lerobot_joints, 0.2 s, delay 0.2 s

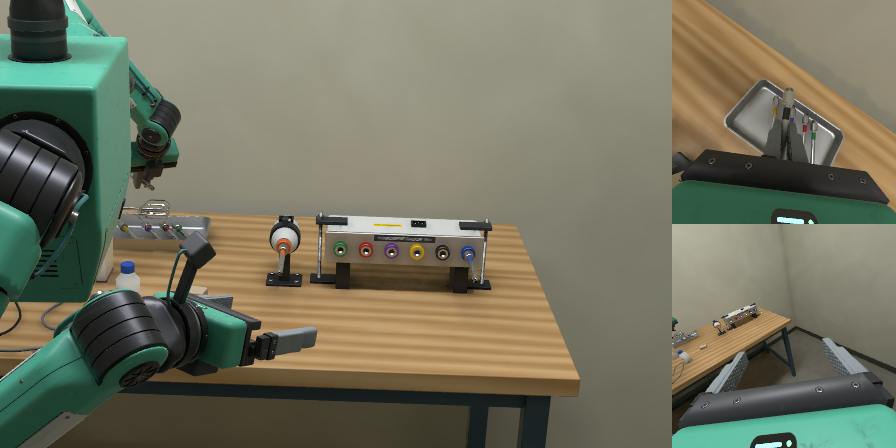R joints -28 34 56 140 -67 72 -37, 346 -357 373, 63 74 -24, 76 -65 -1, 110. L joints 51 120 -105 105 49 -52 -51, 79 837 143, -24 57 -78, 91 41 2, 9. Torso joints 770. Base. Camera 350 -1461 883, 6 94 -34, 100 -5 4
{"right_j1.pos": -28.0, "right_j2.pos": 33.8, "right_j3.pos": 55.8, "right_j4.pos": 139.7, "right_j5.pos": -66.6, "right_j6.pos": 72.2, "right_j7.pos": -37.5, "right_grip.pos": 100, "left_j1.pos": 50.8, "left_j2.pos": 120.3, "left_j3.pos": -104.6, "left_j4.pos": 104.8, "left_j5.pos": 49.3, "left_j6.pos": -52.0, "left_j7.pos": -50.9, "left_grip.pos": 8, "t1.pos": 770.0, "forward.pos": 0.0, "left.pos": 0.0, "turn_left.pos": 0.0}

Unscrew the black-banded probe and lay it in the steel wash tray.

{"right_j1.pos": -28.0, "right_j2.pos": 33.9, "right_j3.pos": 55.9, "right_j4.pos": 139.7, "right_j5.pos": -66.5, "right_j6.pos": 72.2, "right_j7.pos": -37.4, "right_grip.pos": 100, "left_j1.pos": 52.3, "left_j2.pos": 115.6, "left_j3.pos": -113.9, "left_j4.pos": 96.1, "left_j5.pos": 50.7, "left_j6.pos": -44.2, "left_j7.pos": -48.0, "left_grip.pos": 4, "t1.pos": 769.4, "forward.pos": -0.2, "left.pos": 0.0, "turn_left.pos": 0.0}
